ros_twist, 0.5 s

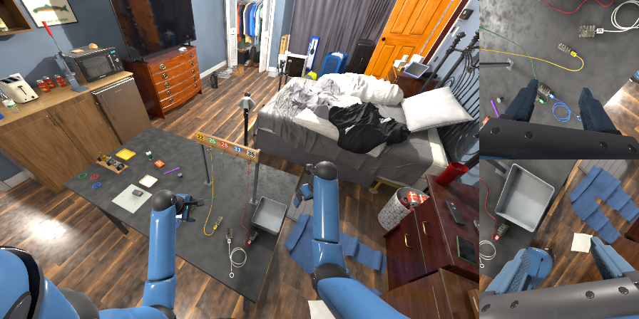R 593 -226 291, 14 0 -99, 38 -92 5, 94. L 502 262 259, 39 -15 -91, -92 -4 -39, 64. Base. Camera 112 10 975, 71 9 -70, 12 -99 0

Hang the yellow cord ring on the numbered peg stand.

right_twist: {linear: {x: 0.000, y: 0.000, z: 0.000}, angular: {x: 0.00, y: 0.00, z: 0.00}}
right_gripper: {position: 0.094}
left_twist: {linear: {x: 0.104, y: 0.010, z: 0.088}, angular: {x: 0.48, y: -0.50, z: -1.14}}
left_gripper: {position: 0.053}
cmd_vel: {linear: {x: 0.000, y: 0.000}, angular: {z: 0.000}}
